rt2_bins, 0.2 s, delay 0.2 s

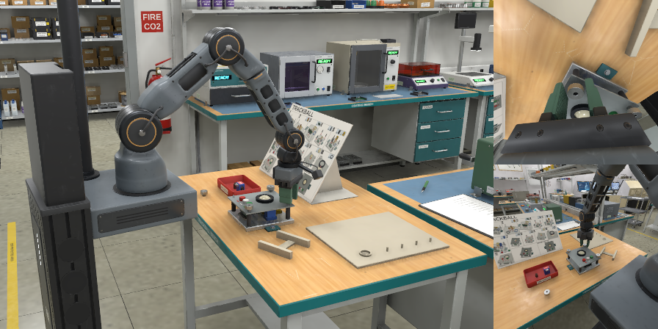R 496 -76 86, 1 0 -100, -84 -54 -1, 32. Base. Camera -352 -1328 666, 47 83 -30, 87 -49 0

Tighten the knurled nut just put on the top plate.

0 128 127 128 128 128 133 214 128 128 128
